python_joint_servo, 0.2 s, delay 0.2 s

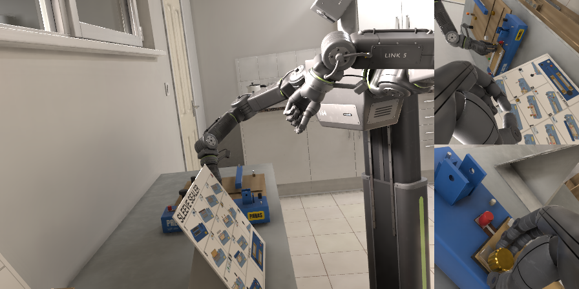R joints 50 66 -73 98 103 -47 -57, 456 -265 84, 0 -1 -100, 31 95 -1, 24, tips 12 19 104, 20 56 105, 4 56 105, -9 36 47, -18 35 43. L joints 123 76 -111 113 122 -64 -92, 471 269 368, 57 -2 -82, 34 92 21, 0, tips 15 -31 91, 16 -48 92, 6 -37 62, -8 -34 56, -18 -33 50. Torso joints 792. Base. Camera 1009 1031 535, -40 -90 -18, -90 42 -13
right.servo_j([0.866, 1.158, -1.276, 1.703, 1.791, -0.820, -0.987])
right.gripper.move(0.024)
right.move_thumb(0.012, 0.019, 0.104)
right.move_index(0.020, 0.056, 0.105)
right.move_middle(0.004, 0.056, 0.105)
right.move_ring(-0.009, 0.036, 0.047)
right.move_little(-0.018, 0.035, 0.043)
left.servo_j([2.153, 1.328, -1.944, 1.965, 2.127, -1.120, -1.612])
left.gripper.move(0.000)
left.move_thumb(0.015, -0.031, 0.091)
left.move_index(0.016, -0.048, 0.092)
left.move_middle(0.006, -0.037, 0.062)
left.move_ring(-0.008, -0.034, 0.056)
left.move_little(-0.018, -0.033, 0.050)
torso.move(0.792)
base.move(0.000, 0.000, 0.000)

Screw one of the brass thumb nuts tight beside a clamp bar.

right.servo_j([0.977, 1.026, -1.328, 1.500, 1.959, -1.172, -1.525])
right.gripper.move(0.018)
right.move_thumb(0.013, 0.024, 0.105)
right.move_index(0.020, 0.056, 0.106)
right.move_middle(0.005, 0.052, 0.106)
right.move_ring(-0.009, 0.033, 0.055)
right.move_little(-0.017, 0.033, 0.050)
left.servo_j([2.155, 1.331, -1.944, 1.969, 2.126, -1.120, -1.609])
left.move_middle(0.006, -0.037, 0.063)
left.move_ring(-0.009, -0.034, 0.056)
